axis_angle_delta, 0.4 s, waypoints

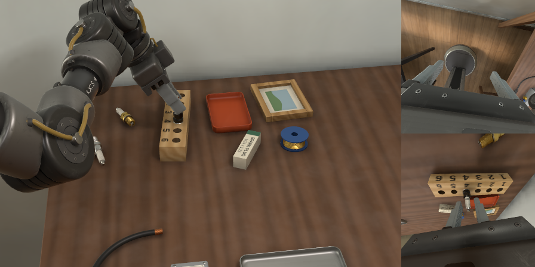R 554 -631 76, 8 -49 -87, 98 17 0, 28. L 385 -40 295, 0 0 -100, 0 -100 0, 110. Camera -471 -640 725, 82 -3 -58, -5 -100 -2

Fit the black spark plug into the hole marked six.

right position: -0.1 0.0 -0.3; rotation: -0.20 -0.78 0.59 0.1
left position: 0.0 0.0 0.0
